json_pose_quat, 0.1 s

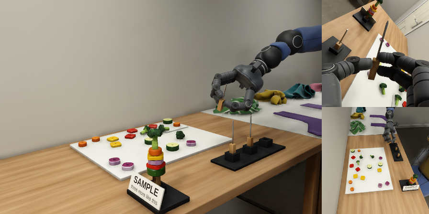R 610 -214 161, 37 79 -48, 80 -1 60, 7, tips 0 -16 158, 15 13 159, -15 14 160. Camera 291 642 349, 52 -82 -21, -85 -53 -4
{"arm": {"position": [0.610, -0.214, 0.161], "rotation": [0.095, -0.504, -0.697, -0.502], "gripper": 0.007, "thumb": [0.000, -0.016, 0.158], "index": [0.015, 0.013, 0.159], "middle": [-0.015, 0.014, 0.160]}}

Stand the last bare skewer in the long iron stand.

{"arm": {"position": [0.569, -0.240, 0.155], "rotation": [0.163, -0.531, -0.628, -0.544], "gripper": 0.000, "thumb": [0.000, -0.011, 0.155], "index": [0.015, 0.010, 0.157], "middle": [-0.015, 0.008, 0.157]}}
